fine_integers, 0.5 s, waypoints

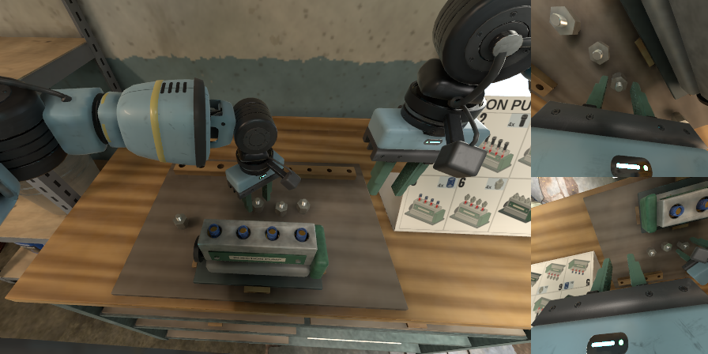R 421 -171 210, 0 0 -100, -1 100 0, 28. L 496 40 51, 0 -1 -100, -65 76 0, 41. Base. Head 3 48. Camera 195 5 471, 67 4 -74, 6 -100 0
42103,-17101,20982,225,-31412,43,2788,49635,3999,5111,10779,-29443,99,4080,0,0,0,555,8392

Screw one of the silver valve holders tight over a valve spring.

42095,-17104,20986,228,-31412,40,2788,49733,3979,3941,10777,-29460,127,4080,7,4,0,548,8388
